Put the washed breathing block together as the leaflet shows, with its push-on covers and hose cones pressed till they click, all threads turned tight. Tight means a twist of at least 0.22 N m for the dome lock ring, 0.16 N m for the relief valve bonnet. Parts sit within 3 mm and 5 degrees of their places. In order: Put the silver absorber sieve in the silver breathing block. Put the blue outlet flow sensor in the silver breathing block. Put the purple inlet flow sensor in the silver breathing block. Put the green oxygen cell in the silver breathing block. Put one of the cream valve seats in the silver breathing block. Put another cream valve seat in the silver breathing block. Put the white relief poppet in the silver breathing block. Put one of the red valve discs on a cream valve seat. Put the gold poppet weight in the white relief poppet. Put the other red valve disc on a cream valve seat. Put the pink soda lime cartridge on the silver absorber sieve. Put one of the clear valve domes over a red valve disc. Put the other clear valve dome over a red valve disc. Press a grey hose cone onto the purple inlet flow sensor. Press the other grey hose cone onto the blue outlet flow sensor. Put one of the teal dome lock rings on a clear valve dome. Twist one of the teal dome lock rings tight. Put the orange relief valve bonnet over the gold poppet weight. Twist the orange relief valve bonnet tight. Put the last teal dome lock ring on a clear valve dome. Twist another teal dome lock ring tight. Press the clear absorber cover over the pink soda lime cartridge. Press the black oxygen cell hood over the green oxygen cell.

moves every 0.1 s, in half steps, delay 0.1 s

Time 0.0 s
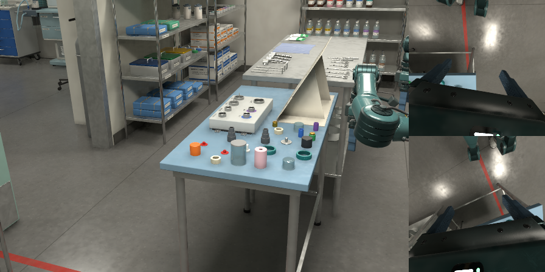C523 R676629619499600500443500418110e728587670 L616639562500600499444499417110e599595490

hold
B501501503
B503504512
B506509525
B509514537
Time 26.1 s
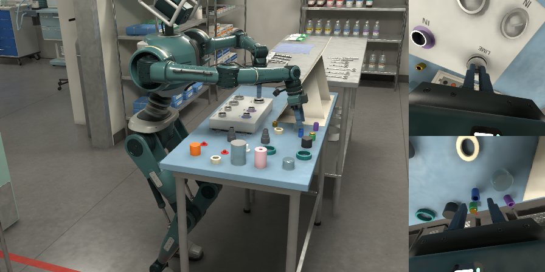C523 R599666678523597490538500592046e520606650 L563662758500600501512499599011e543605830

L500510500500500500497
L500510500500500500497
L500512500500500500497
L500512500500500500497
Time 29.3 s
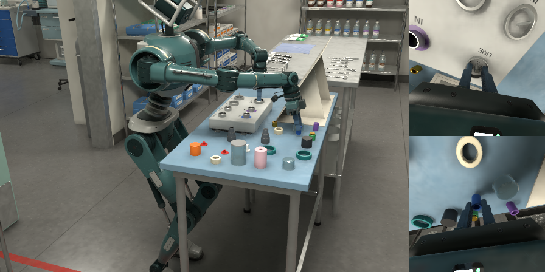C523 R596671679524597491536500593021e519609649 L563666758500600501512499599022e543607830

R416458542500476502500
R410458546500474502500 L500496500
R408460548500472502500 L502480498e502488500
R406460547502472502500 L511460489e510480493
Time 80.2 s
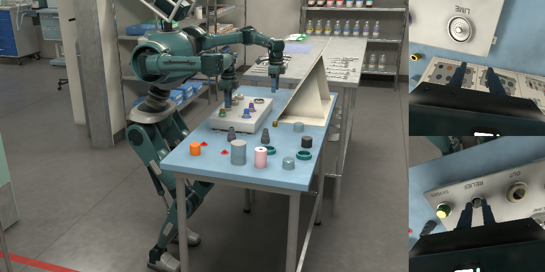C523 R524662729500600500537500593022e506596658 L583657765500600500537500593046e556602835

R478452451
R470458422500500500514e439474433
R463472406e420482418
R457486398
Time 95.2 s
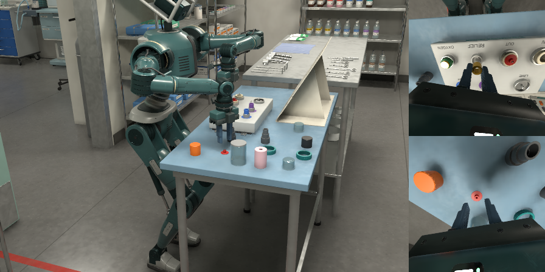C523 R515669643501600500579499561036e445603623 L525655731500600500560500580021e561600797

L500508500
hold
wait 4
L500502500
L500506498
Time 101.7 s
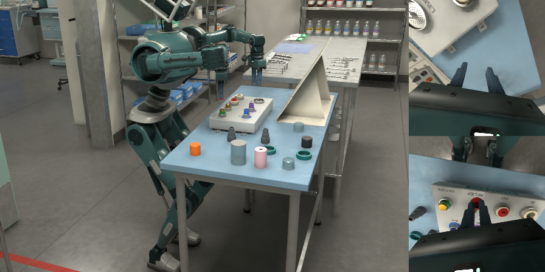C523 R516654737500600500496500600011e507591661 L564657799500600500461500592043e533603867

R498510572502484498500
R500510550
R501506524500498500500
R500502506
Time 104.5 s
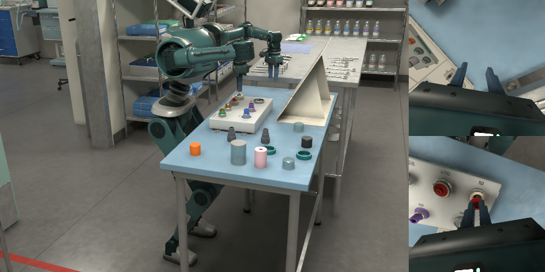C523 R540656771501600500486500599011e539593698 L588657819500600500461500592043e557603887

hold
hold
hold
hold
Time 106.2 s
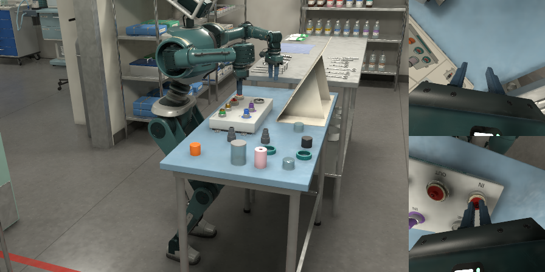C523 R540662771501600500486500599011e539596699 L589657819500600500461500592043e557603887

hold
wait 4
R500500502500500500511
hold
R500500500
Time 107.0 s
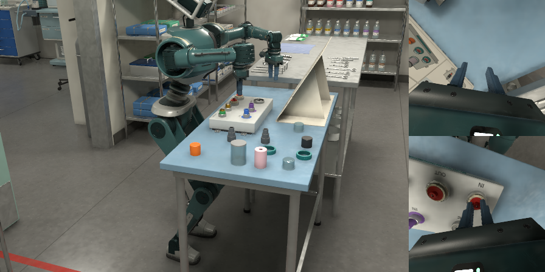C523 R540662772501600500486500599021e539596699 L589657819500600500461500592043e557603887

hold
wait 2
R500488498
R500468496
R501456474500506500500
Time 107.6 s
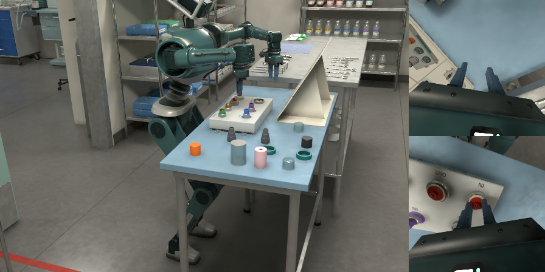C523 R540661771501600500486500599022e539595698 L589657819500600500461500592043e557603887

R503454438500516500500
R507460408500524500540
R507470390500528502540
R508480382500528502540
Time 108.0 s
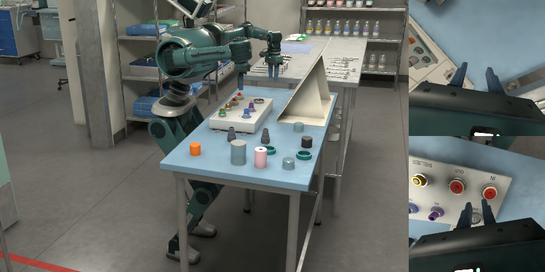C523 R541652759501600500497500600023e533591686 L589657819500600500461500592043e557603888

R508488378498528500537
R506492378498528500500e414496412
R506494378498530502500
R508498378500530502500
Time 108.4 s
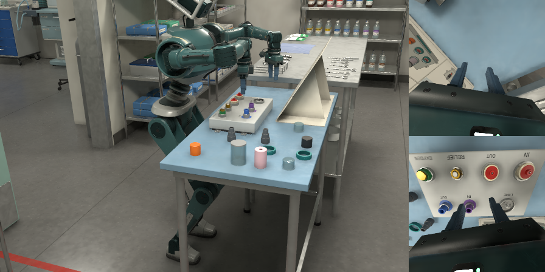C523 R542648733501600500519499598059e516590664 L589657819500600500461500592043e557603888

R508500378500528500500
R508502376498528500500
R508502376498530500500
R506504378498530500500e421510472
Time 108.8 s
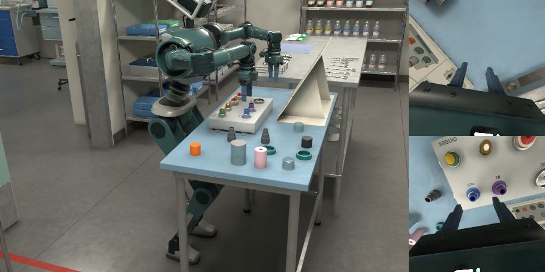C523 R543648706501600501540499592069e495593650 L589657819500600500461500592043e557603888

R506504378498528500500e431506481
R508504378498528500500
R508506378498530500500
R506508380500530500500
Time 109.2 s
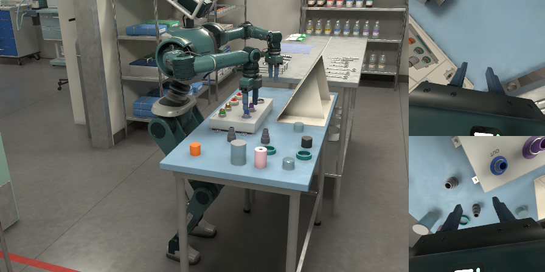C523 R544649680501600500559499580069e479596645 L589657819500600500461500592043e557603888

R506508380500528500500
R508510380498528500500
R508510380498530500500
R508512380498530500500e506500500
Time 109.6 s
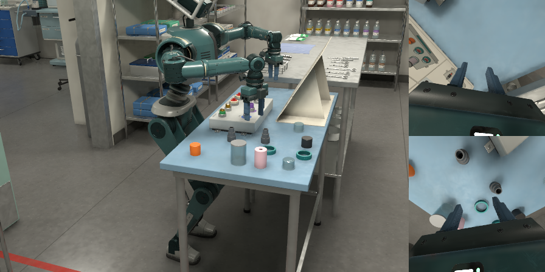C523 R545650653501600501576499565069e472599644 L589657819500600500461500592043e557603888

R508512380498528500500e516498501
R510512388498526500500e522502503
R509516398498526500500e534504504
R508514414498520500500e532504506
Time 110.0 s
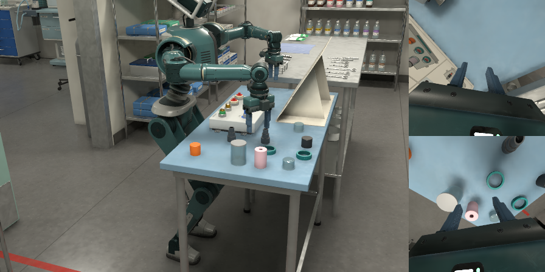C523 R546653627500600501588499547069e474599644 L589657819500600500461500592043e557603887

R507510438e528502505
R506512462e520500505
R505518484e510502502
R504516498e504504500
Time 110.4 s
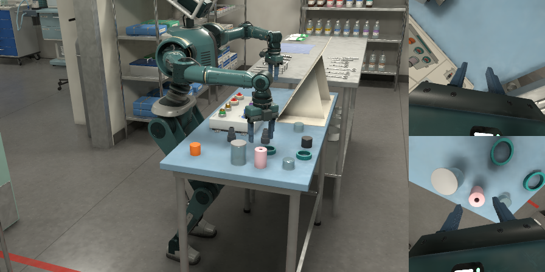C523 R547656612500600500592500539069e481600645 L589657819500600500461500592043e557603887

R502510502e498508500
Re498506500
hold
hold
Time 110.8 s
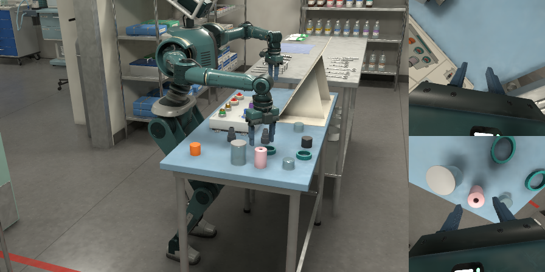C523 R547658612500600500592500539069e481601645 L589657819500600500461500592043e557603887

hold
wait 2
R498516498
R498532496
R498542496
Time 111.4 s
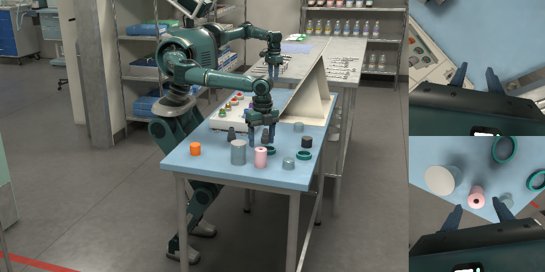C523 R547661612500600500592500539069e481601645 L589657819500600500461500592043e557603887

R500544500500500500488
R500540500
R500530500
R500518500
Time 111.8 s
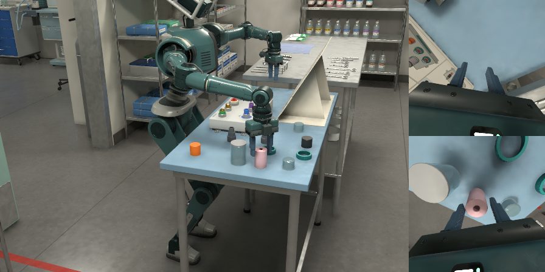C523 R547669611500600500592500539057e481605645 L589657819500600500461500592043e557603887

R500508500
hold
hold
R500500500500500500483
hold
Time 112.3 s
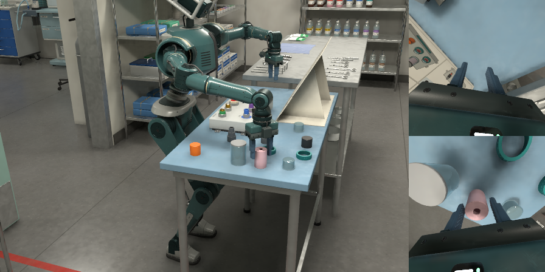C523 R547671611500600500592500539057e482606645 L589657819500600500461500592043e557603887

hold
hold
hold
hold
R500500500500500500495
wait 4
R500478504
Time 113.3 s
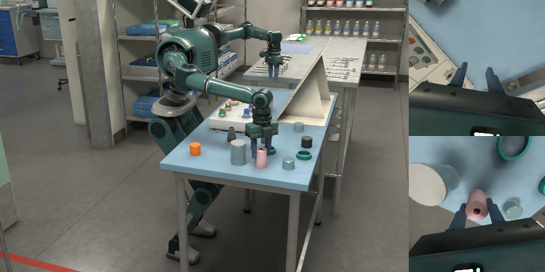C523 R547671611500600500592500539044e482606645 L589657819500600500461500592043e557603887

R501456512500498498500
R504438536500492498500
R507432562502486500500
R510436589502484502500
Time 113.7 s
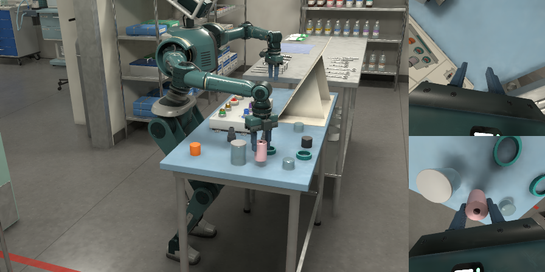C523 R547663615501600500591499542044e479603644 L589657819500600500461500592043e557603887

R511448607500482502500e488478499
R512458615500482500500e496480500
R512466619502482500500e504482502
R512474621502480500500
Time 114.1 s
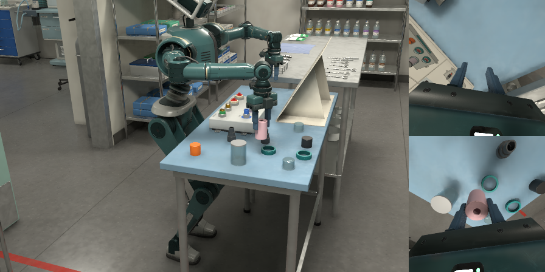C523 R550651637501600499585500553044e476598644 L589657819500600500461500592043e557603887

R512478623502480502500
R512480625502482500500
R512482625502482500500
R514484623500480500500
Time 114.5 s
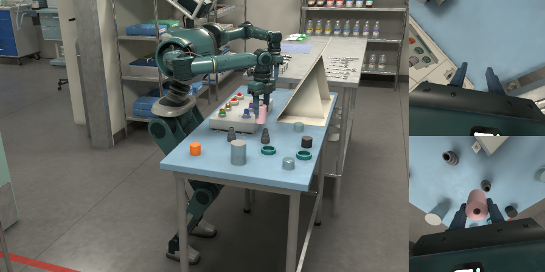C523 R553646664501600500576500565044e481596645 L589657819500600500461500592043e557603887

R514488625500480500500e561480521
R512492625502482500500
R512492623502482500500
R512496625502480500500
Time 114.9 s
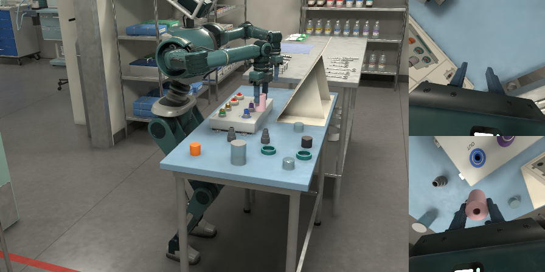C523 R556643691501600499566500575044e494592650 L589657819500600500461500592043e557603887

R512498625500480500500
R512500625500482500500e581484558
R512500625502482500500e579486566
R512504623502480500500e576492574
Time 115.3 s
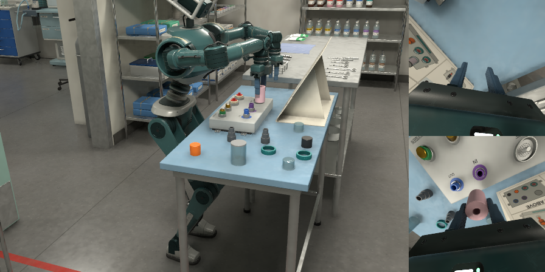C523 R559643718501600499554500584044e512589661 L589657819500600500461500592043e557603887

R512508621502480500500e572496582
R510512613502484498500
R509514599500486498500
R506516574500490500500
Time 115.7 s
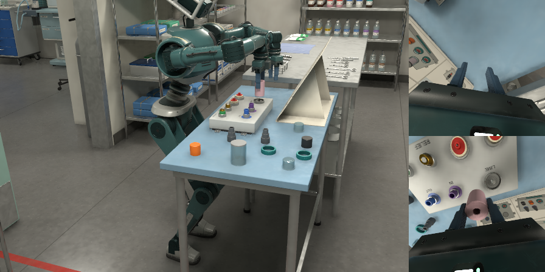C523 R562645744500600500542500591044e528588678 L589657819500600500461500592043e557603887

R503518552
R503518524
R502518506
R500514500
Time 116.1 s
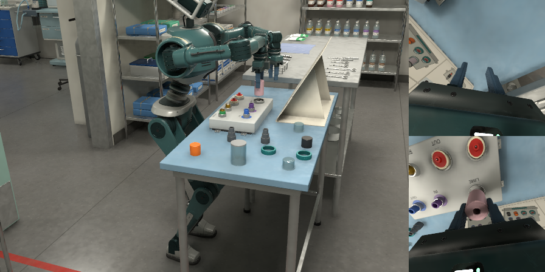C523 R563648756500600500538500593044e535590688 L589657819500600500461500592043e557603887

hold
hold
R500500500
hold
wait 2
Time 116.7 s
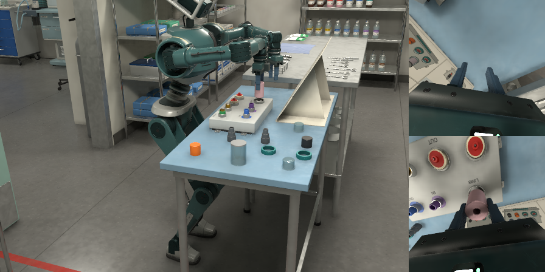C523 R563650756500600500538500593044e535591688 L589657819500600500461500592043e557603887

R500502498
R500506498
R500508498
R500510500
R500510500
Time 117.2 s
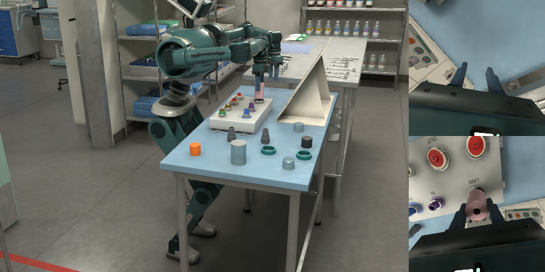C523 R563652756500600500538500593044e535592688 L589657819500600500461500592043e557603887

R500508500
R500508500
R500510500
R500510500
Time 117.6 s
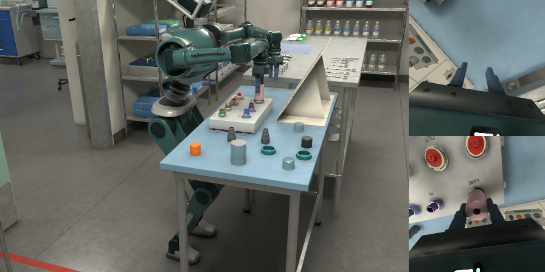C523 R563654756500600500538500593044e535593688 L589657819500600500461500592043e557603887

R500508500
R500508500
R500510500
R500508500
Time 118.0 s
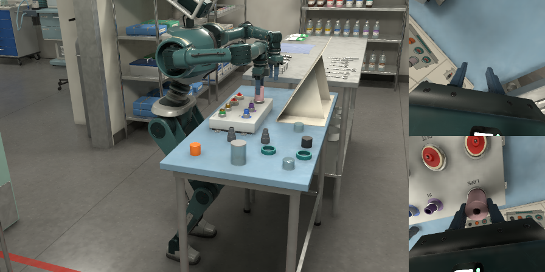C523 R563656756500600500538500593044e535594688 L589657819500600500461500592043e557603887

hold
hold
R500500500500500498511
hold
hold
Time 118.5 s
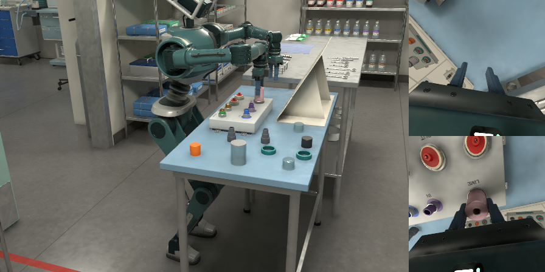C523 R563657756501600500538500593045e535594688 L589657819500600500461500592043e557603887

hold
hold
hold
R500490500
R500468500
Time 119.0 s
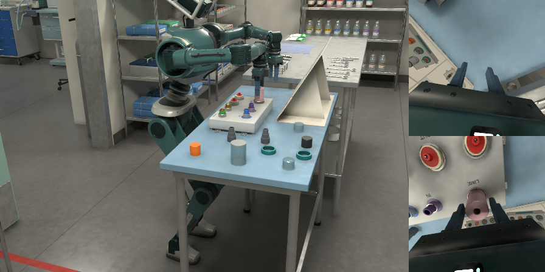C523 R563656756501600500538500593055e535594688 L589657819500600500461500592043e557603887

R498442490
R495422472500500502500
R497420444
R506432414
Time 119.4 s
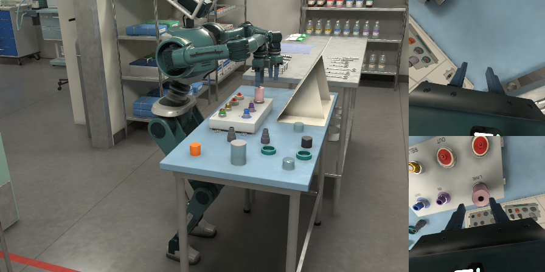C523 R562643751501600500538500593055e533589685 L589657819500600500461500592043e557603887

R519456395500500500513
R532484387e453498440
R544510388
R551530394
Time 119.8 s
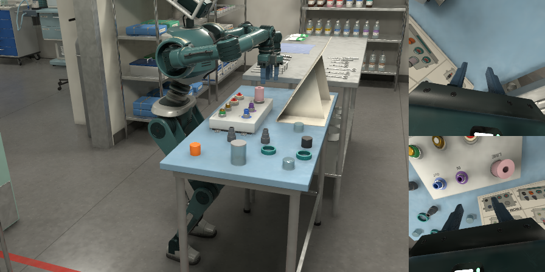C523 R567635728501600500538499593068e523586672 L589657819500600500461500592043e557603887

R555546401
R559554407
R562562415
R566570423
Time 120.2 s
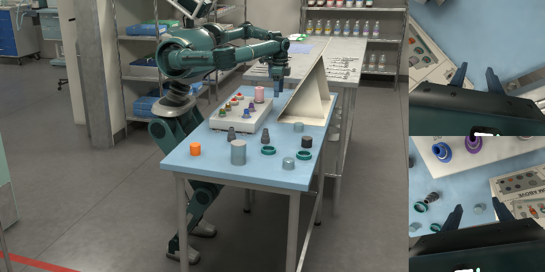C523 R579645707500600501538499593068e518592665 L589657819500600500461500592043e557604888

R569572437
R568568457
R561556481
R548540504
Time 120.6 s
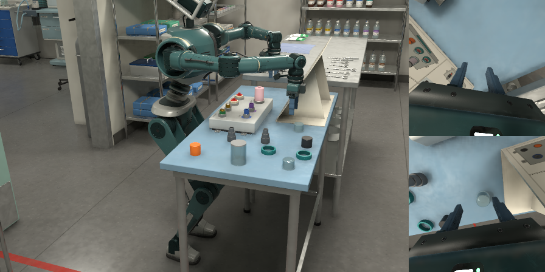C523 R594660694500600500538500593068e523601669 L589657819500600500461500592043e557604887

R531528514
R515522511
R504518504
R502510502
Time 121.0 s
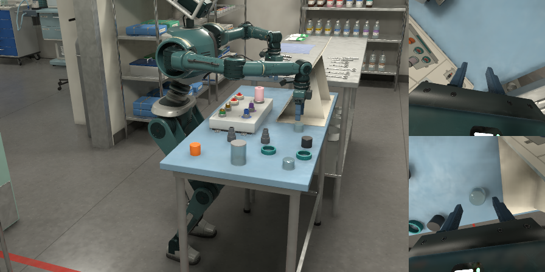C523 R599666695500600500538500593068e528605675 L589657819500600500461500592043e557604887

R500504500
hold
hold
hold
hold
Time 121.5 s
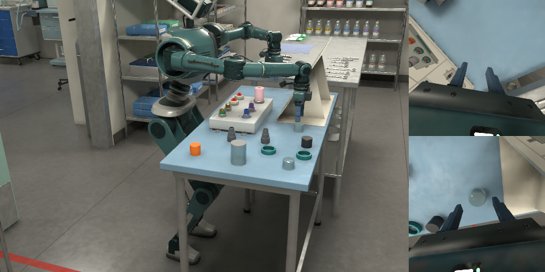C523 R599667695501600500538500593068e528606675 L589657819500600500461500592043e557604887

hold
R502512502
R502526502
R500536500
R500538500500500500488
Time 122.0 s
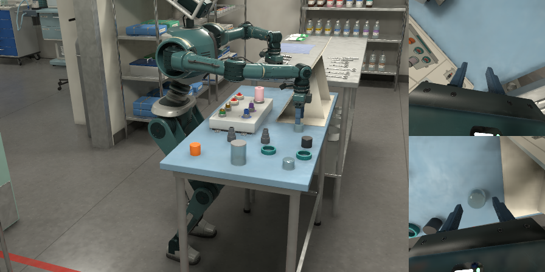C523 R600671695501600500538500593068e528607676 L589657819500600500461500592043e557604887

R500534500
R500526500
R500516500
R500508500
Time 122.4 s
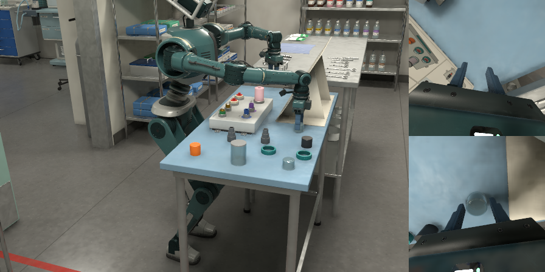C523 R600678695501600500538500593056e529611676 L589657819500600500461500592043e557604887

hold
hold
R500500500500500500483
hold
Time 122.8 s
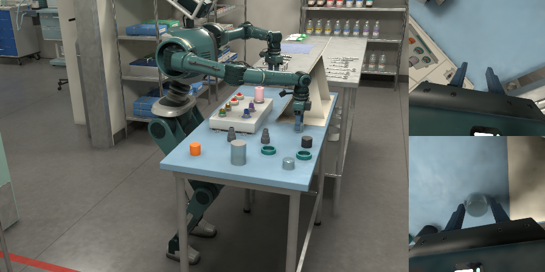C523 R600678695501600500538500593056e529611677 L589657819500600500461500592043e557604887

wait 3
R500500500500500500494
hold
hold
R492486494
R479470489500498500500
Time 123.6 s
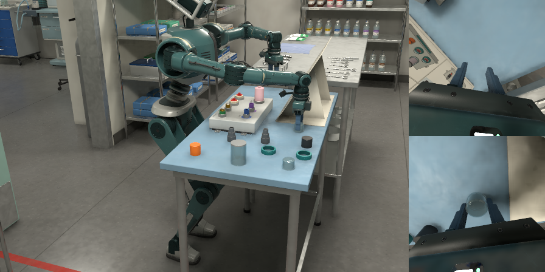C523 R600678695501600500538500593043e529611677 L589657819500600500461500592043e557604887

R455456488500494500500
R432450495500488500500
R417448510500484500500e445462443 Le502500500
R411448526502482502500
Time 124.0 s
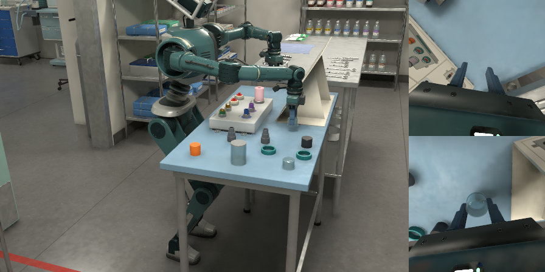C523 R590670694502600499533500594043e521606667 L589657819500600500461500592043e557604887

R408450538502482502500
R410454548500484502500
R413456556500484502500
R415460562500482502500
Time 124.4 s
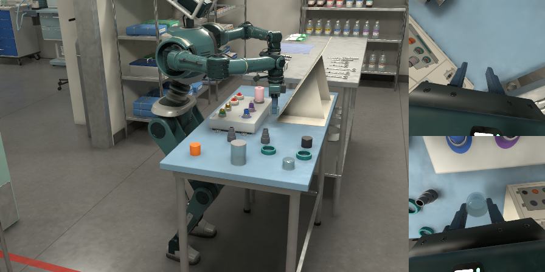C523 R570659702502600500521500598043e511599658 L589657819500600500461500592043e557604887

R417464566500482502500
R418468572502482502500e502472506
R422472578502482502500e513474513
R424478582500482502500e527480521
